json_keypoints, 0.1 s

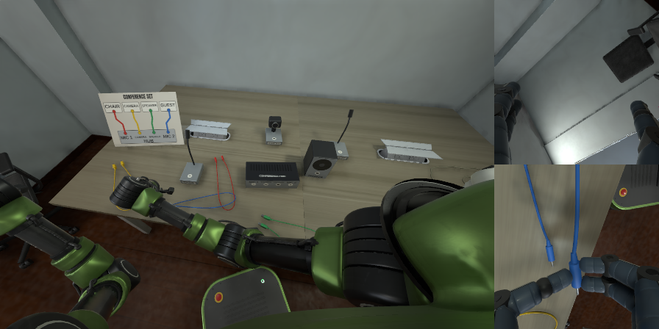R 488 240 825, -6 3 -100, -100 7 6, 7, tips 0 -13 127, 12 11 130, -12 11 130. L 570 630 1124, 82 57 4, -39 60 -70, 126, tips 0 75 145, 12 -74 147, -12 -74 147. Base. Camera 106 -18 1476, 60 -18 -78, -28 -96 0
{"right": {"points": [494.7, 236.0, 944.7, 500.8, 238.6, 824.1, 474.2, 240.5, 825.8], "thumb": [0.0, -12.8, 127.0], "index": [11.5, 11.1, 129.7], "middle": [-11.5, 11.0, 129.7]}, "left": {"points": [472.3, 560.9, 1120.1, 542.0, 673.5, 1073.2, 598.7, 586.3, 1175.8], "thumb": [0.0, 75.2, 145.4], "index": [11.5, -74.1, 146.5], "middle": [-11.5, -74.0, 146.5]}, "base": [0.0, 0.0, 0.000]}

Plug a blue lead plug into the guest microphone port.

{"right": {"points": [497.6, 183.7, 973.6, 486.4, 208.0, 856.2, 466.7, 207.2, 859.7], "thumb": [0.0, -8.8, 125.2], "index": [11.5, 7.2, 127.8], "middle": [-11.5, 7.2, 127.9]}, "left": {"points": [472.5, 560.4, 1120.1, 542.3, 673.0, 1073.3, 599.0, 585.8, 1175.8], "middle": [-11.5, -74.1, 146.5]}, "base": [0.0, 0.1, 0.000]}
